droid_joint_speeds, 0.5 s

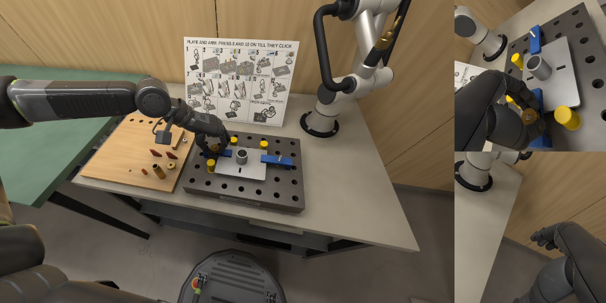R joints 65 114 -32 130 95 -70 37, 347 -422 241, 0 0 -100, 99 -17 0, 96, tips 15 -12 123, 21 106 124, 4 106 125, -13 107 122, -28 104 102. L joints 119 56 -115 118 106 -39 -16, 441 132 97, 1 -3 -100, -36 93 -3, 17, tips 21 -34 123, 24 -62 124, 6 -69 126, -10 -43 56, -22 -42 51. Torso joints 181. Base. Head 12 44. Camera 151 15 494, 58 15 -80, 20 -98 -4

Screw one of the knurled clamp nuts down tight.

[0.01, 0.01, -0.01, 0.00, 0.00, 0.01, -0.01, 0.00, 0.000, 0.000, 0.000, 0.000, 0.000, 0.000, 0.000, 0.000, 0.000, 0.000, 0.000, 0.000, 0.000, 0.000, 0.000, 0.00, 0.00, 0.00, 0.01, -0.01, 0.00, 0.01, 0.66, -0.007, 0.025, 0.003, -0.001, -0.025, 0.001, 0.000, -0.022, -0.001, 0.000, 0.005, 0.006, -0.001, 0.000, 0.004, 0.000, 0.000, 0.000, 0.000, 0.00, 0.00]
